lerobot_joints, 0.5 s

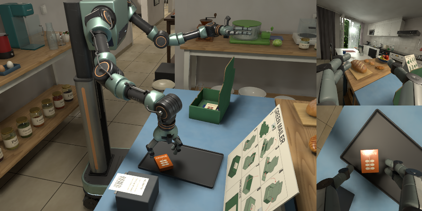R joints 25 57 48 57 -101 -58, 398 -654 73, -10 22 -97, 91 42 0, 73, tips 0 -45 145, 12 44 147, -12 44 147. L joints 44 1 63 83 -47 22, 788 74 347, 68 -72 10, -73 -68 8, 85, tips 0 52 146, 12 -50 147, -12 -51 147. Torso joints 764. Base. Camera 475 -1480 734, -10 87 -48, 100 10 -3
{"right_j1.pos": 25.1, "right_j2.pos": 57.1, "right_j3.pos": 47.5, "right_j4.pos": 56.8, "right_j5.pos": -100.7, "right_j6.pos": -58.5, "right_grip.pos": 58, "right_thumb_x.pos": 0.0, "right_thumb_y.pos": -45.4, "right_thumb_z.pos": 145.4, "right_index_x.pos": 11.5, "right_index_y.pos": 44.2, "right_index_z.pos": 146.8, "right_middle_x.pos": -11.5, "right_middle_y.pos": 44.3, "right_middle_z.pos": 146.7, "left_j1.pos": 44.0, "left_j2.pos": 0.9, "left_j3.pos": 62.8, "left_j4.pos": 82.9, "left_j5.pos": -47.3, "left_j6.pos": 22.4, "left_grip.pos": 68, "left_thumb_x.pos": 0.0, "left_thumb_y.pos": 51.9, "left_thumb_z.pos": 145.9, "left_index_x.pos": 11.5, "left_index_y.pos": -50.4, "left_index_z.pos": 146.7, "left_middle_x.pos": -11.5, "left_middle_y.pos": -50.7, "left_middle_z.pos": 146.5, "t1.pos": 763.6, "forward.pos": 0.0, "left.pos": 0.0, "turn_left.pos": 0.0}

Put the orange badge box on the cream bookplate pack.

{"right_j1.pos": 26.7, "right_j2.pos": 54.4, "right_j3.pos": 43.3, "right_j4.pos": 53.5, "right_j5.pos": -97.9, "right_j6.pos": -60.6, "right_grip.pos": 58, "right_thumb_x.pos": 0.0, "right_thumb_y.pos": -45.4, "right_thumb_z.pos": 145.5, "right_index_x.pos": 11.5, "right_index_y.pos": 44.3, "right_index_z.pos": 146.7, "right_middle_x.pos": -11.5, "right_middle_y.pos": 44.4, "right_middle_z.pos": 146.5, "left_j1.pos": 44.0, "left_j2.pos": 0.8, "left_j3.pos": 62.8, "left_j4.pos": 82.9, "left_j5.pos": -47.3, "left_j6.pos": 22.4, "left_grip.pos": 68, "left_thumb_x.pos": 0.0, "left_thumb_y.pos": 52.1, "left_thumb_z.pos": 145.9, "left_index_x.pos": 11.5, "left_index_y.pos": -50.7, "left_index_z.pos": 146.7, "left_middle_x.pos": -11.5, "left_middle_y.pos": -51.4, "left_middle_z.pos": 147.1, "t1.pos": 763.6, "forward.pos": 0.0, "left.pos": 0.0, "turn_left.pos": 0.0}
